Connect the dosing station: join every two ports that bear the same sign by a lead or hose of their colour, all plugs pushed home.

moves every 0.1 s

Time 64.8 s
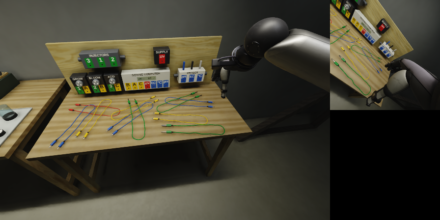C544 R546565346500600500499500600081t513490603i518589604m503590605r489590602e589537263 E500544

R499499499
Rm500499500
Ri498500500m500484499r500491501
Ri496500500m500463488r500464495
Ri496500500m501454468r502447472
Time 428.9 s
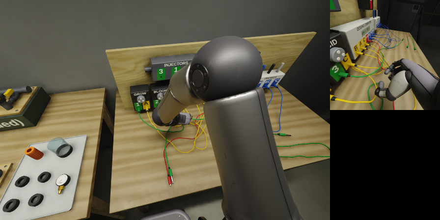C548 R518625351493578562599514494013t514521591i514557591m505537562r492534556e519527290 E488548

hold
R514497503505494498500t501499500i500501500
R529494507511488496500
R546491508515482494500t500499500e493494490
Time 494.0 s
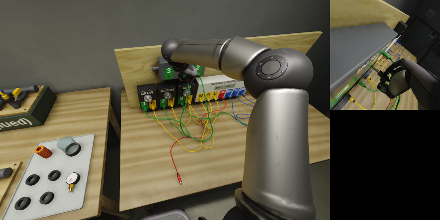C548 R522592377487596523597507523000t515532590i515552591m505538553r491536547e547534299 E488548

R499499500
hold
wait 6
R499499500
R498499502501500500500
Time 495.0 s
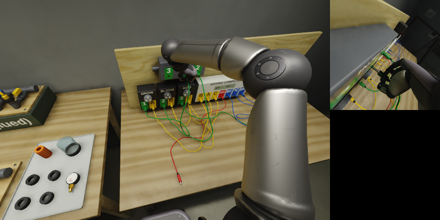C548 R522592377487596523597507523000t515532590i515552591m505538553r491536547e547534299 E488548

R498499504
R497499505502500500500
R496499506
R496499507502500500500
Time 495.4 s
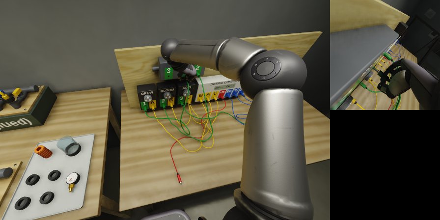C548 R522592379487596524597507523000t514533590i515552591m505538553r491536547e545535300 E488548

R495500508
R494500509
R493501510501499500500i505478483
R493500509
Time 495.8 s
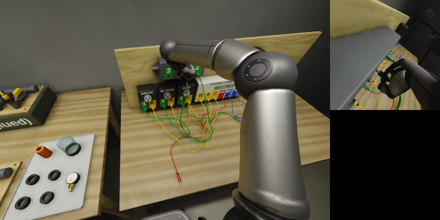C548 R521592381487596525597507522000t514533590i515552591m505538553r491536547e544537302 E488548

R492499509
R493499511
R493499513
R494499514t506521484i505478484
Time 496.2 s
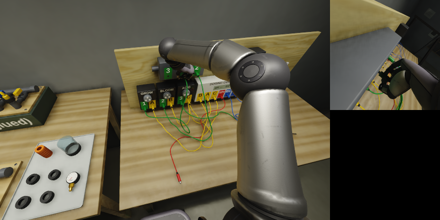C548 R520592383487596526597507522000t511533589i515553592m505538553r491536547e542538303 E488548

R494501515
R493502516
R492503516
R491502514
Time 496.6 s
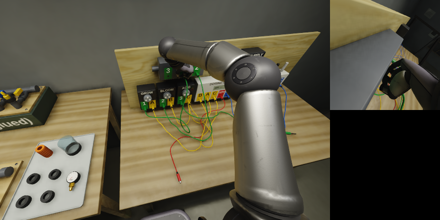C548 R520592386487596526597507522000t510533589i515553592m505538553r491536547e540540305 E488548

R492500510
hold
R495498505
hold
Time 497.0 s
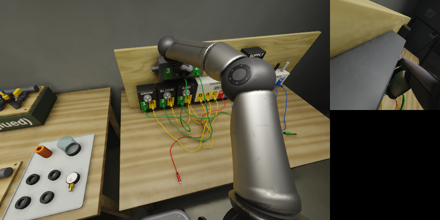C548 R519592387487596526597507522000t510534589i515553592m505538553r491536547e539540305 E488548

hold
hold
hold
R496499503
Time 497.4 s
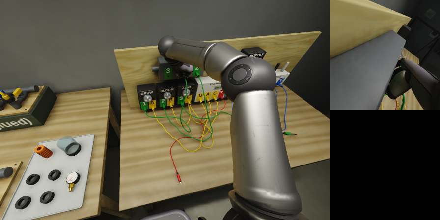C548 R519592386487596526597507522000t510534589i515553592m505538553r491536547e539540305 E488548

R497499501t506516489i504482489
R498499500t502506497i501493497
R499499498500499500500t500499500i500501500
Rt500498500i500502500
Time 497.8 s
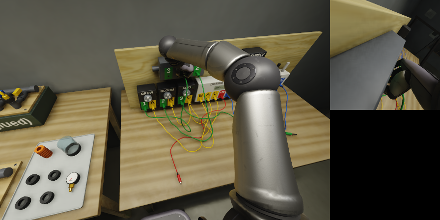C548 R520592386487596526597507523001t510533589i514555592m505538553r491536547e541539304 E488548

R499498498t500496500i500502500
R500491493t500496500i500503500
R502483486502500500500t501491502i499504500m500499504r500499504
R505480472507501502500t502492501m500500505
